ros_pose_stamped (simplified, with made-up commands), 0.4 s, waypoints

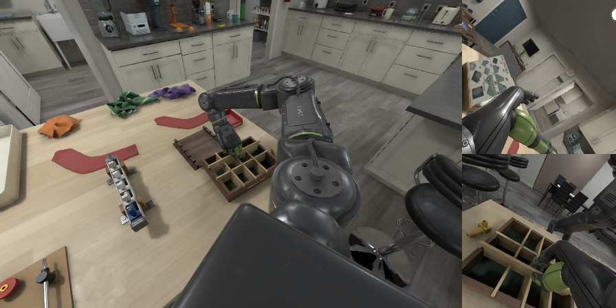R 319 -489 79, -6 -10 -99, -90 43 1, 1, tips 16 38 124, 24 54 126, 7 55 125, -10 43 56, -22 42 51. L 506 139 530, 73 -67 8, -68 -74 2, 96, tips 15 12 123, 21 -106 124, 4 -106 125, -13 -107 122, -28 -104 102. Base. Head -57 46. Camera 66 -69 587, 37 -58 -72, -84 -54 0
right_pose: {position: {x: 0.3185, y: -0.4891, z: 0.0788}, orientation: {x: 0.534, y: -0.844, z: 0.025, w: 0.052}}
right_gripper: {position: 0.0014}
right_thumb: {thumb_x: 0.0156, thumb_y: 0.0385, thumb_z: 0.1240}
right_index: {index_x: 0.0236, index_y: 0.0544, index_z: 0.1256}
right_middle: {middle_x: 0.0067, middle_y: 0.0554, middle_z: 0.1250}
right_ring: {ring_x: -0.0104, ring_y: 0.0426, ring_z: 0.0558}
right_little: {little_x: -0.0223, little_y: 0.0421, little_z: 0.0510}
left_pose: {position: {x: 0.5057, y: 0.1386, z: 0.5300}, orientation: {x: 0.635, y: -0.239, z: 0.682, w: 0.274}}
left_gripper: {position: 0.0960}
left_thumb: {thumb_x: 0.0150, thumb_y: 0.0120, thumb_z: 0.1231}
left_index: {index_x: 0.0211, index_y: -0.1056, index_z: 0.1242}
left_middle: {middle_x: 0.0040, middle_y: -0.1062, middle_z: 0.1253}
left_ring: {ring_x: -0.0126, ring_y: -0.1069, ring_z: 0.1215}
left_little: {little_x: -0.0281, little_y: -0.1044, little_z: 0.1022}
base: {forward: 0.0000, left: 0.0000, turn_left: 0.000}
head: {pan: -1.000, tilt: 0.809}

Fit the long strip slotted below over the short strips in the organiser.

right_pose: {position: {x: 0.3187, y: -0.4885, z: 0.0731}, orientation: {x: 0.534, y: -0.844, z: 0.025, w: 0.052}}
right_gripper: {position: 0.0000}
right_thumb: {thumb_x: 0.0164, thumb_y: 0.0503, thumb_z: 0.1200}
right_index: {index_x: 0.0220, index_y: 0.0474, index_z: 0.1229}
right_middle: {middle_x: 0.0063, middle_y: 0.0505, middle_z: 0.1225}
right_ring: {ring_x: -0.0106, ring_y: 0.0428, ring_z: 0.0557}
right_little: {little_x: -0.0219, little_y: 0.0422, little_z: 0.0510}
left_pose: {position: {x: 0.5060, y: 0.1387, z: 0.5298}, orientation: {x: 0.635, y: -0.239, z: 0.682, w: 0.274}}
base: {forward: 0.0000, left: 0.0001, turn_left: 0.000}
